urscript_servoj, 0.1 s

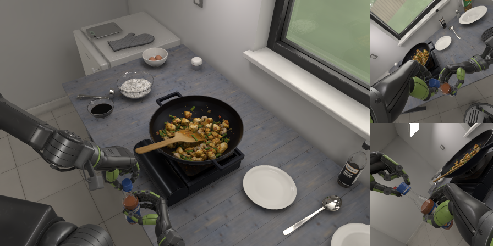R joints -34 11 50 138 -63 70 -156, 249 -237 225, 14 99 -2, 99 -14 6, 38, tips 16 16 124, 20 69 125, 4 69 126, -13 68 122, -27 63 109. L joints 145 -13 -94 99 -75 56 -102, 248 -232 325, -1 0 -100, -76 65 0, 10, tips 15 -30 124, 16 -65 125, 7 -45 62, -11 -42 56, -22 -42 51. Torso joints 459. Camera -163 -491 984, 70 16 -69, 22 -98 -1
servoj([-0.6003, 0.1871, 0.8704, 2.4137, -1.0925, 1.2279, -2.7212]) # right
rq_move(155) # right
set_thumb([0.016, 0.016, 0.124]) # right
set_index([0.020, 0.069, 0.125]) # right
set_middle([0.004, 0.069, 0.126]) # right
set_ring([-0.013, 0.068, 0.122]) # right
set_little([-0.027, 0.063, 0.109]) # right
servoj([2.5264, -0.2254, -1.6336, 1.7284, -1.3153, 0.9722, -1.7824]) # left
rq_move(228) # left
set_thumb([0.015, -0.030, 0.124]) # left
set_index([0.016, -0.065, 0.125]) # left
set_middle([0.007, -0.045, 0.062]) # left
set_ring([-0.011, -0.042, 0.056]) # left
set_little([-0.022, -0.042, 0.051]) # left
set_torso([0.459])

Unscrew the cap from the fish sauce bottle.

servoj([-0.6001, 0.1865, 0.8713, 2.4146, -1.0902, 1.2276, -2.7226]) # right
rq_move(195) # right
set_thumb([0.016, 0.057, 0.110]) # right
set_index([0.019, 0.046, 0.118]) # right
set_middle([0.004, 0.055, 0.120]) # right
set_ring([-0.012, 0.062, 0.120]) # right
servoj([2.5257, -0.2257, -1.6353, 1.7286, -1.3170, 0.9713, -1.7813]) # left
rq_move(255) # left
set_thumb([0.020, -0.067, 0.106]) # left
set_index([0.022, -0.029, 0.107]) # left
set_ring([-0.011, -0.043, 0.056]) # left
set_little([-0.022, -0.041, 0.051]) # left
